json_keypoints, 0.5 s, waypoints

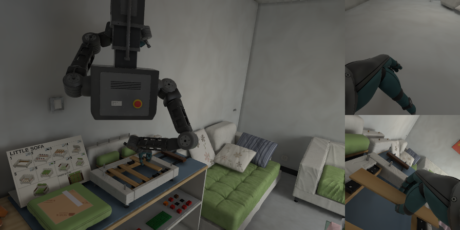R 155 -175 155, 7 -11 -99, 56 -82 13, 33, tips 15 21 124, 24 69 126, 6 69 125, -10 44 55. L 529 -138 911, 67 51 -54, -71 65 -27, 96, tips 15 12 123, 21 -106 124, 4 -106 125, -13 -107 122. Base. Camera -1219 129 864, 92 -31 -25, -30 -95 9
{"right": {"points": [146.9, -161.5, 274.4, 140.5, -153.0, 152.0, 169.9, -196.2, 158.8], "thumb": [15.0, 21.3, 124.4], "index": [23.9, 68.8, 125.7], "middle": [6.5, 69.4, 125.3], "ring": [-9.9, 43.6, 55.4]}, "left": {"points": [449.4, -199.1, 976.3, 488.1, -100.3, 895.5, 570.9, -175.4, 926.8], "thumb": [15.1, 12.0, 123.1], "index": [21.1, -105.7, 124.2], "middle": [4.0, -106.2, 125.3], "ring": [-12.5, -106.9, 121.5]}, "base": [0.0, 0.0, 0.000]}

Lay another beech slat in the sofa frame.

{"right": {"points": [145.7, -158.7, 270.7, 144.2, -156.7, 149.3, 164.9, -187.8, 154.3], "thumb": [17.1, 42.3, 119.3], "index": [22.4, 57.1, 122.6], "middle": [6.0, 60.6, 122.3], "ring": [-9.9, 43.6, 55.3]}, "left": {"points": [449.2, -199.5, 976.7, 488.1, -100.9, 895.9, 570.7, -175.9, 927.3]}}
